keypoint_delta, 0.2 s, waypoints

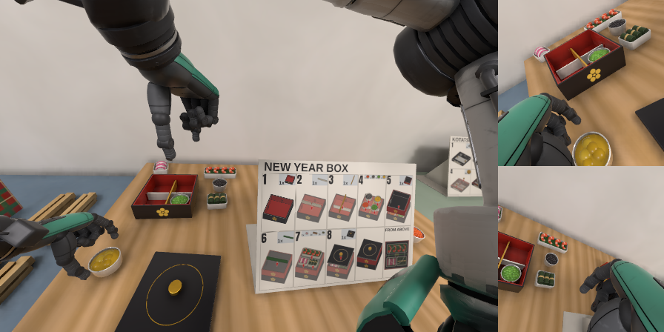R -100 121 267, 2 100 0, 24 -1 97, 41, tips 15 8 124, 15 85 126, 6 44 74, -10 40 66, -21 39 60. L -289 378 216, 24 97 2, 2 2 -100, 48, tips 15 -3 124, 15 -90 125, 6 -44 74, -10 -40 66, -21 -39 60. Base. Head -31 21. Camera 436, 5 51 86, 99 -10 0

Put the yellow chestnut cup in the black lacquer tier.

R500500500501500505499500496t500500500i500500500m500500500r500500500l501500499 L500519500500501505500501496t500497500i500504500m500500500r500500500l500500500 E500500
